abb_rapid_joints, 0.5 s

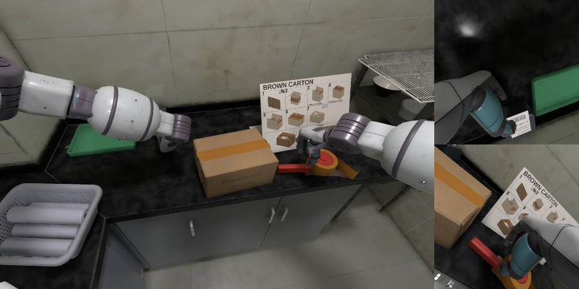R joints 96 42 -101 99 46 -47 44, 761 -103 109, 8 -11 -99, 86 51 2, 43, tips 22 26 153, 30 89 155, 6 89 155. L joints 102 54 -122 99 37 -73 -61, 704 506 83, 61 77 -18, 16 11 98, 38, tips 21 -20 153, 21 -101 155, 8 -54 93. Torso joints 524. Base. Head 20 46. Camera 158 28 700, 65 24 -72, 35 -94 0
T_ROB_R: MoveAbsJ [95.8,41.7,-100.8,99.4,46.0,-47.4,44.0], vmax, fine, tool0;
T_ROB_R: g_MoveTo 42.6;
T_ROB_R: Set_thumb [21.8,26.2,153.2];
T_ROB_R: Set_index [29.7,89.3,154.8];
T_ROB_R: Set_middle [5.9,89.1,154.6];
T_ROB_L: MoveAbsJ [101.7,54.2,-121.9,99.2,36.7,-73.4,-61.3], vmax, fine, tool0;
T_ROB_L: g_MoveTo 37.6;
T_ROB_L: Set_thumb [21.0,-19.5,153.3];
T_ROB_L: Set_index [21.2,-100.8,154.7];
T_ROB_L: Set_middle [8.3,-54.2,93.2];
Set_torso [524.2];
Set_base [0.0,0.0,0.0];
Set_head [20.5,45.8];

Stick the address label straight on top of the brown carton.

T_ROB_R: MoveAbsJ [95.8,41.7,-100.8,99.5,46.0,-47.5,44.0], vmax, fine, tool0;
T_ROB_R: g_MoveTo 42.9;
T_ROB_R: Set_thumb [21.9,25.5,153.1];
T_ROB_R: Set_index [29.7,89.8,154.8];
T_ROB_R: Set_middle [6.0,89.3,154.2];
T_ROB_L: g_MoveTo 20.4;
T_ROB_L: Set_thumb [21.6,-33.2,151.8];
T_ROB_L: Set_index [22.9,-81.8,153.3];
T_ROB_L: Set_middle [8.4,-54.1,91.6];
Set_base [-0.1,0.1,0.0];
